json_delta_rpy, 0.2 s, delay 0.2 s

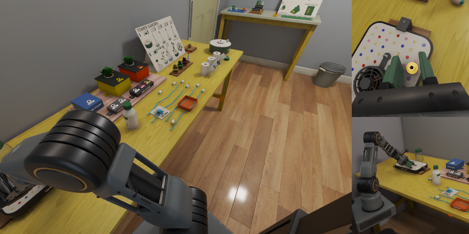R 516 160 70, 54 -57 -61, -72 -69 0, 32. Base. Camera -4 106 588, 49 -53 -69, -73 -68 0

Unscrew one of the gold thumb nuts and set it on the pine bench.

{"arm": {"position": {"x": -0.1, "y": -0.3, "z": -2.5}}}
